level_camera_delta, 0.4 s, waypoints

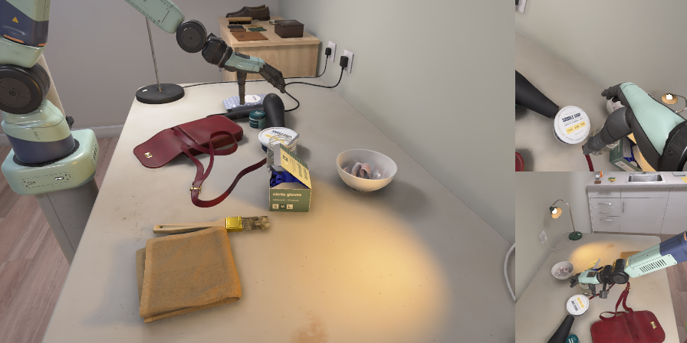R 11 312 861, 33 95 1, 94 -33 5, 96, tips 15 -12 123, 21 105 124, 4 106 125, -13 107 121, -27 102 104. Camera 497, 0 56 83, 100 0 0

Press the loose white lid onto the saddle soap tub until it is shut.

done
